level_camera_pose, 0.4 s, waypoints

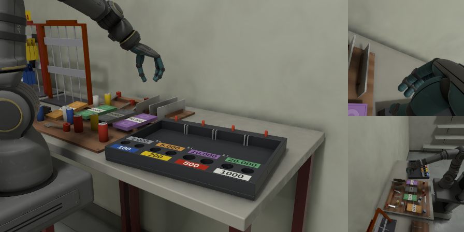R -76 170 972, 3 100 6, 96 -4 27, 21, tips 13 22 105, 18 56 106, 3 56 105. Base. Camera 324, 0 29 96, 100 1 0
R481542493503600506596496527021t500500500i500500500m500500500 B500500500

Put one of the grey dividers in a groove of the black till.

R477553523506599512598497479019t500501500i500499500m500498500
